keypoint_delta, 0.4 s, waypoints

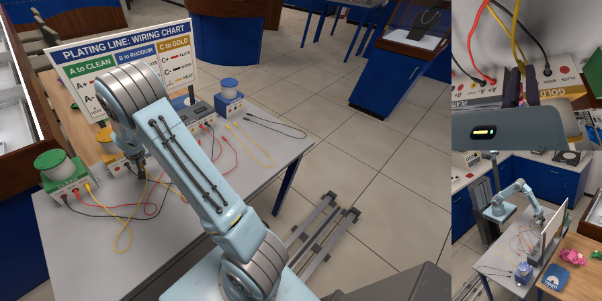R -345 626 517, -17 96 21, -78 0 -63, 10. Base. Camera 715, 0 73 69, 100 0 0

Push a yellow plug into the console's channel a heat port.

R617506606491501492507501505 B500500500
